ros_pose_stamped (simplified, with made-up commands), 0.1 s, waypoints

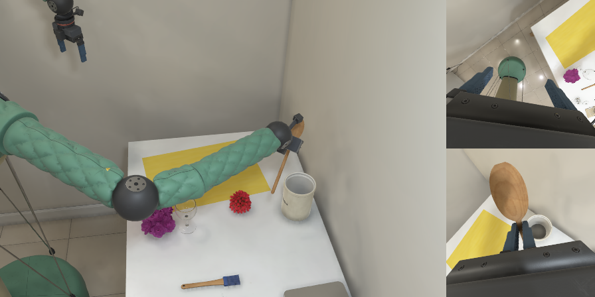R 766 -893 370, 68 10 -73, 9 -99 -4, 10. L 541 -43 538, 0 0 -100, 0 -100 0, 110. Camera -340 -1418 1446, 59 44 -67, 60 -80 1
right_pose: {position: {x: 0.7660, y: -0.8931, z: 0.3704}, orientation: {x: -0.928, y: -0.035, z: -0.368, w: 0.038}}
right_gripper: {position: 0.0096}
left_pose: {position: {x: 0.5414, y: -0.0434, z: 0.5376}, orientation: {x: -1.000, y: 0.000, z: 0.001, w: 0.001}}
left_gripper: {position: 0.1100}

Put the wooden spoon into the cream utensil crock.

right_pose: {position: {x: 0.8260, y: -0.9189, z: 0.3782}, orientation: {x: -0.882, y: -0.071, z: -0.463, w: 0.041}}
right_gripper: {position: 0.0003}
left_pose: {position: {x: 0.5416, y: -0.0432, z: 0.5369}, orientation: {x: -1.000, y: 0.000, z: 0.000, w: 0.000}}
